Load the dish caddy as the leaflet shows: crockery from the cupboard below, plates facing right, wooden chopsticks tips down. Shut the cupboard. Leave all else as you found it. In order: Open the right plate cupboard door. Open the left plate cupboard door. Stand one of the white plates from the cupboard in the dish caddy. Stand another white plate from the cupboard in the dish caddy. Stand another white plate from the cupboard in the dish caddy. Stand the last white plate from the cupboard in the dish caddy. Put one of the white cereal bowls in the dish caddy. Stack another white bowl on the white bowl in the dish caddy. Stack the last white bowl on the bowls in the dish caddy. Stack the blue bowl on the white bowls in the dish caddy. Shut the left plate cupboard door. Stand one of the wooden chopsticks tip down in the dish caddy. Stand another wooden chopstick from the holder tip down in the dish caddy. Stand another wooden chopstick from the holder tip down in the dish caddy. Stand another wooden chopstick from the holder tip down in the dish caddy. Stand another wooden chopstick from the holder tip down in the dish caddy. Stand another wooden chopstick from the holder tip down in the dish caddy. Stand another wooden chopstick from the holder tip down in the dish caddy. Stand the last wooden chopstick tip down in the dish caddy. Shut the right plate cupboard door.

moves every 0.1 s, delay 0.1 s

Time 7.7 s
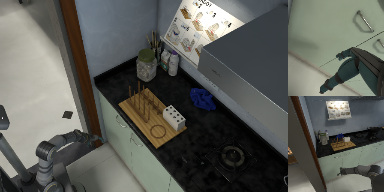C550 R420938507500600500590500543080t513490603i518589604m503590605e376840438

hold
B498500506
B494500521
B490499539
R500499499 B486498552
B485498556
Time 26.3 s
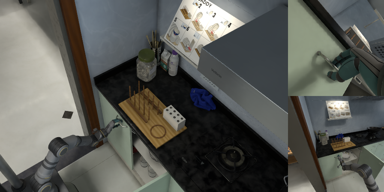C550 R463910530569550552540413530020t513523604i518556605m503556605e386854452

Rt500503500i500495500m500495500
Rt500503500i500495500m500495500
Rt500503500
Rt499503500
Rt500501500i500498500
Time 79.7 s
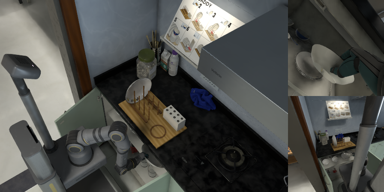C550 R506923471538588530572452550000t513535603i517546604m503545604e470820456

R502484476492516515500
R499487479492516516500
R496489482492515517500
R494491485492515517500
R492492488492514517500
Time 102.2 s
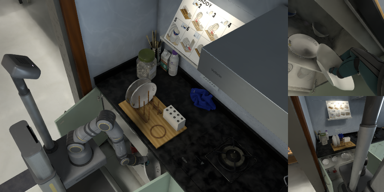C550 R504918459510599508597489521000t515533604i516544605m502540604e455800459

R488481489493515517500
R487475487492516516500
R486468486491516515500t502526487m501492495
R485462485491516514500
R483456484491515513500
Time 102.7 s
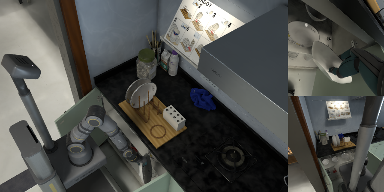C550 R498910454485599499599515498000t515533604i519544605m504543605e443791460

R482452483492515512500
R481448484493515511500
R481445485494515510500
R482442487495515510500t501525487
R484440489496516510500
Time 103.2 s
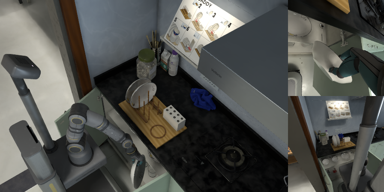C550 R490891447468595493592529474000t515533604i519544605m503543605e424784457

R488437493498516510500
R491434497500516509500
R496432504502516507500
R499430510503516504500
R504431517504515501500
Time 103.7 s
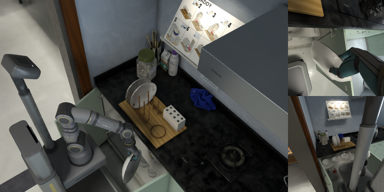C550 R484867444456590499581539455000t514533604i518544605m503544605e410783457

R508432523505514499500
R512436530506513496500
R514438535507512494500
R515442540508510492500
R514444543509509490500
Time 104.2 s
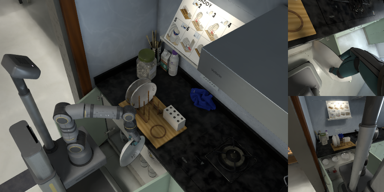C550 R487837455460590516569541441000t514533604i519544605m503544605e407783457

R513447546509508489500
R513448547509507488500
R512450549510506488500
R511452550510506488500
R509454550510506487500
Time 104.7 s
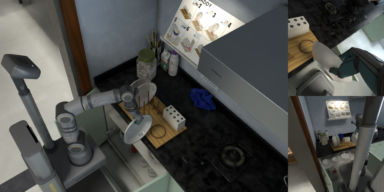C550 R493815474477592532569538438000t514533604i519544605m503543605e410783458

R508456549510505487500
R508460547510504487500
R508464545511503488500
R508469543510503489500
R508473541510503490500t501525488i498482491
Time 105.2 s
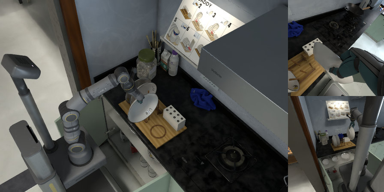C550 R497797495497589545571534438000t514533604i518544605m503543605e414783460

R508478539509503491500
R508483536509502492500
R508489534508502494500
R508494532507501495500
R508498530506501496500i500481490m501493497
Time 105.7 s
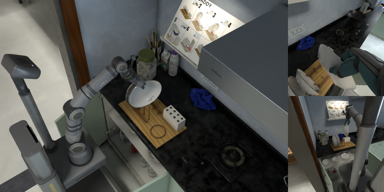C550 R500788512509582556573533440000t514533604i516545605m503541604e419784463

R507501527505501497500
R506503524505501498500
R505506523
R504508522504500500500t499525487m499494497
R504509521503500500500
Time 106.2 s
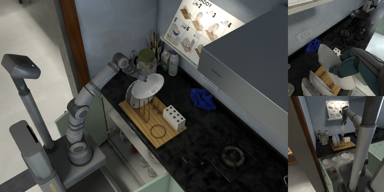C550 R503789524513578562573535441000t515533604i517544605m505541604e424785466

R504509520503500500500
R504508518503501500500
R503505513
R501502507502500500500
hold
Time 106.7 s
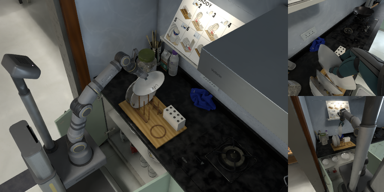C550 R504793532513575565572538442000t514533604i517545605m502541604e427786468

hold
hold
Rt498525487i499480490m502494497
hold
R500499498
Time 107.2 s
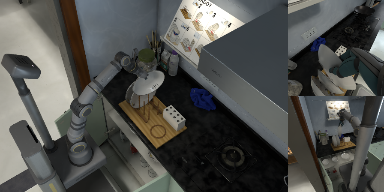C550 R504793533513575565573538443000t514533604i517545605m503541604e427786468

hold
hold
hold
R497502498498494498500
R494506497497488497500
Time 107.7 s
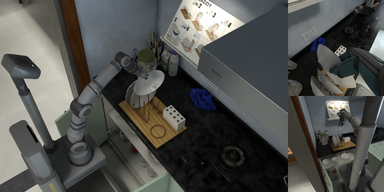C550 R504793533513575565573538443000t514533604i518544606m504542605e427786468

R493512497496487497500m500495497
R495517497497489498500
R498522498
R500523498500497499500
R500517498
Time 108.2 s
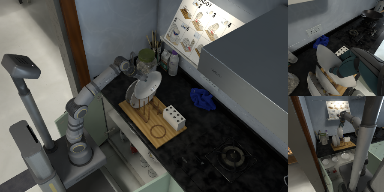C550 R502798532506577563581533452000t514533604i518545606m504542605e421784465

hold
R500502499
hold
hold
hold
hold
